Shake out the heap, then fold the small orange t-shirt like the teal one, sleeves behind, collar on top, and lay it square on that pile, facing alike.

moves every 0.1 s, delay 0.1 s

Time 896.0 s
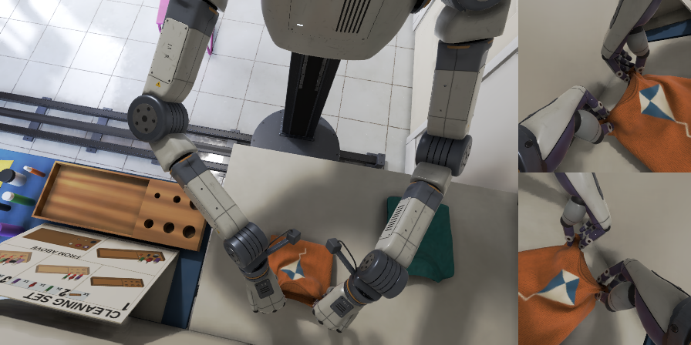C572 R503702238502600493536492407000t520538624i531557626m504548626r488546622l472549609e442641328 L533702231495600494570508571001t516469624i521452625m502453626r487453622l472451609e604663315

R502485510 L503486510
R501489509500500500500 L502488508
R501492507 L502491506500500501500
R501495504 L501496504
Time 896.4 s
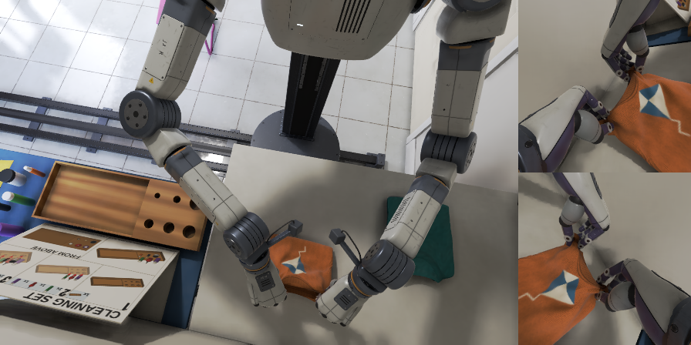C572 R504696241502600492536492407000t520538624i531557626m504548626r488546622l472549609e439640330 L534696235495600494570508571001t516469624i521452625m502453626r487453622l472451609e606663316

Re497496499
hold
hold
hold
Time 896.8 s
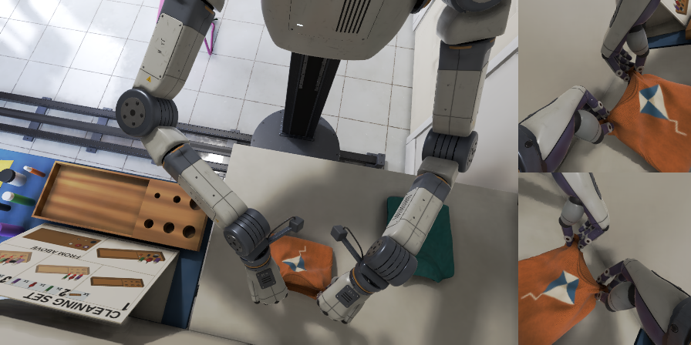C572 R504695242502600492536492407000t520538624i531557626m504548626r488546622l472549609e439639329 L534696235494600494570508571001t516469624i521452625m502453626r487453622l472451609e607663316

hold
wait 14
R500497503 L501496503
R501493506500500499500 L501492506
R502487510 L502487510
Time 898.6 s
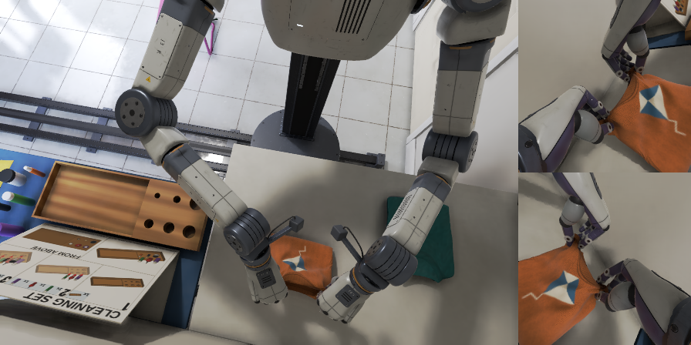C572 R504694243503600492536492407000t520538624i531557626m504548626r488546622l472549609e438639330 L534694236494600494570508571001t516469624i521452625m502453626r487453622l472451609e607663316

R504484513 L502484513
R504481515 L502481516
R504480517500499500500 L503480517
R504480517 L503479517
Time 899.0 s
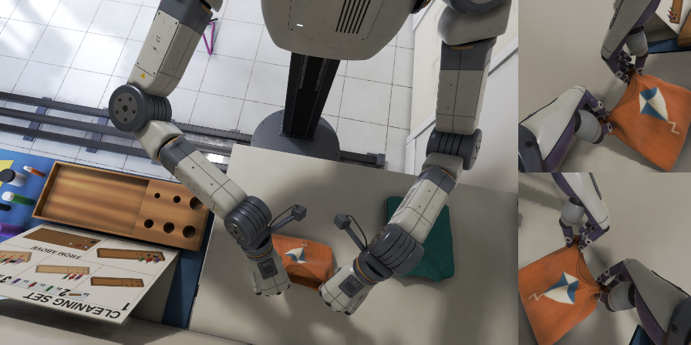C572 R506687249503600492536491407000t520538624i531557626m504548626r488546622l472549609e434638332 L535687242494600494570509571001t516469624i521452625m502453626r487453622l472451609e611664318

R504480517 L503479517
R504479516 L503479517
R504479517500500500500 L503480517
R503479517 L503480517
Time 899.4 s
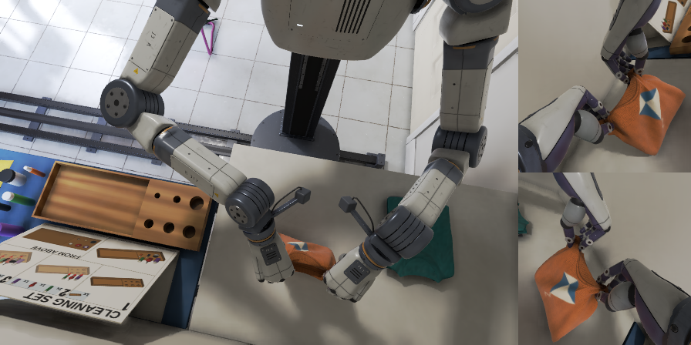C572 R507679255503600492536491407000t520538624i531557626m504548626r488546622l472549609e431636333 L537679249494600494570509571001t516469624i521452625m502453626r487453622l472451609e614663319

R503479517 L504479517
R503479517e493490501 L504479517
R504479517 L503479516
R504480516 L503480516
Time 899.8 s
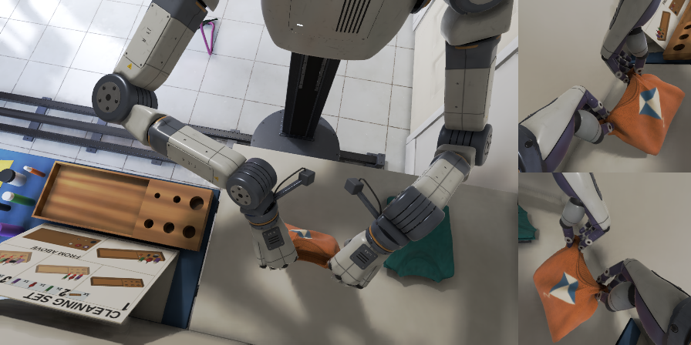C572 R509671262503600491536491407000t520538624i531557626m504548626r488546622l472549609e428633334 L538671256494600494570509571001t516469624i521452625m502453626r487453622l472451609e616662319

R503482515 L503482515
R502485512 L503485512
R502489509 L502489508
L501494504
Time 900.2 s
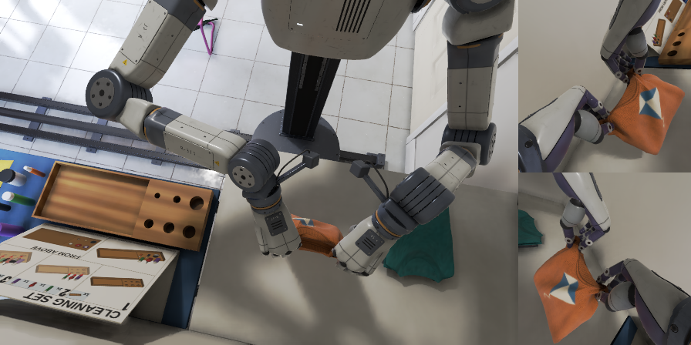C572 R510665267503600491536491407000t520538624i531557626m504548626r488546622l472549609e427631334 L539665261494600494570509571001t516469624i521452625m502453626r487453622l472451609e617662319

R500498502
L500500500
R500500500
hold
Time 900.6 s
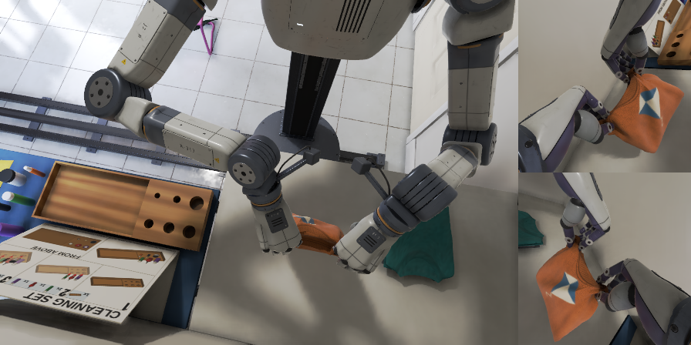C572 R510664267503600492536491407000t520538624i531557626m504548626r488546622l472549609e427631334 L539664261494600494570508571001t516469624i521452625m502453626r487453622l472451609e617661319

hold
hold
hold
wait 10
B500500505
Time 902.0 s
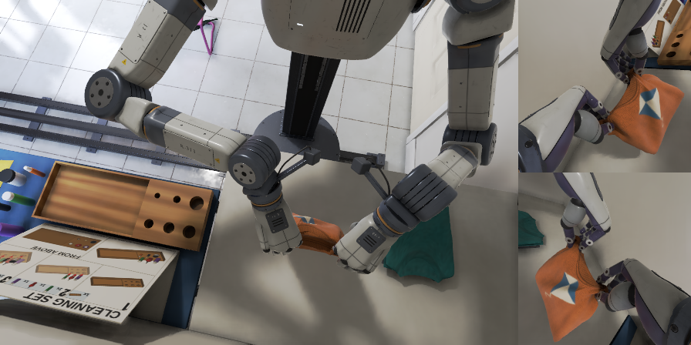C572 R510664267503600492536491407000t520538624i531557626m504548626r488546622l472549609e427631334 L539664261494600494570508571001t516469624i521452625m502453626r487453622l472451609e617661319

B500500518
B500500534
B500500548
B500500560
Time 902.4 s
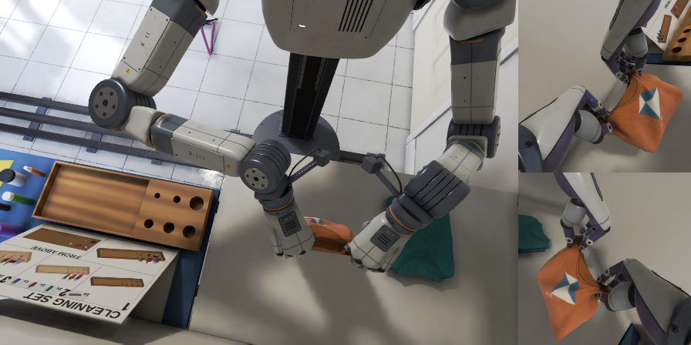C572 R521665265504600492544491411000t520538624i531557626m504548626r488546622l472549609e433631324 L551664262495600494564508577001t516469624i521452625m502453626r487453622l472451609e624661326

B500500568
B500500572
B500500572
B500500567
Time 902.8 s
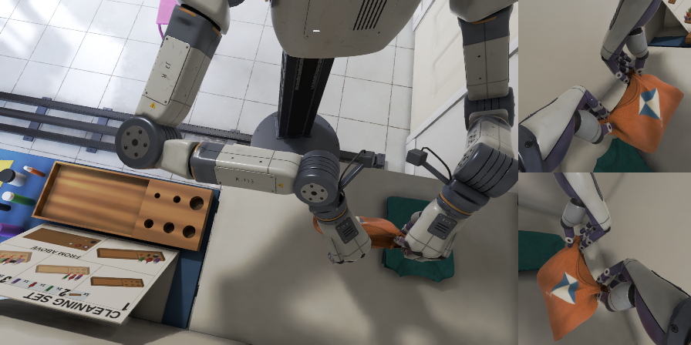C572 R549665264506600493562491422000t520538624i531557626m504548626r488546622l472549609e450631304 L578664267496600493547508588001t515469624i521452625m502453626r487453622l472451609e637661345

B500500559
B500500547
B500500532
B500500516
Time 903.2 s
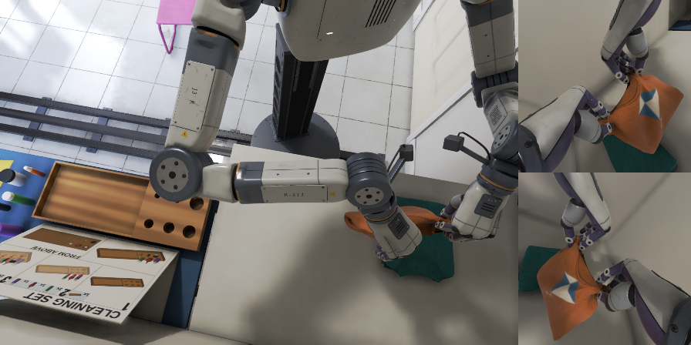C572 R568665267506600494572491431000t521539624i530557626m504548626r488546622l472549609e464631292 L597664274497600492534509594001t515469624i521452625m502453626r487453622l472451609e643661360

hold
hold
hold
hold
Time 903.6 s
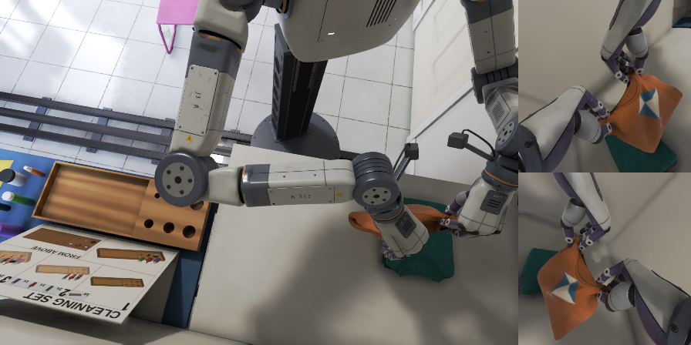C572 R568664267507600494573491432000t521539624i530557626m504548626r488546622l472549609e465631292 L597664274497600492533508594001t515469624i521452625m502453626r487453622l472451609e643661360

hold
hold
hold
hold
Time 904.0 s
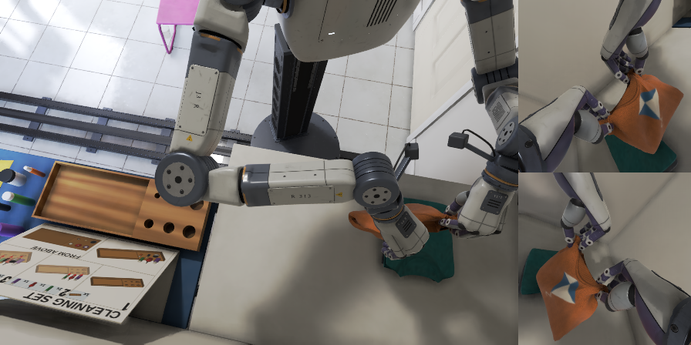C572 R568664267507600494573491432000t521539624i530557626m504548626r488546622l472549609e465631292 L597664274497600492533508594001t515469624i521452625m502453626r487453622l472451609e643661360

hold
hold
hold
hold
